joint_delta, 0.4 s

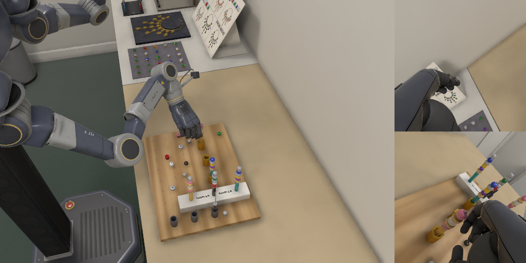R joints -7 51 -54 64 3 -114 113, 538 -56 101, 4 -2 -100, 36 -93 3, 11, tips 18 29 106, 17 66 108, 7 43 74, -10 41 66, -22 39 59. L joints 47 76 -28 93 51 -115 13, 505 340 416, 0 0 -100, -100 0 0, 96, tips 15 12 123, 21 -106 124, 4 -106 125, -13 -107 122, -28 -104 102. Torso joints 627. Base. Camera 390 -814 974, 14 65 -74, 97 -23 -1

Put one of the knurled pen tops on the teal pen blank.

R413592419295700511738499t500500500i500499500m500501499r500500500l500500500 B500500500
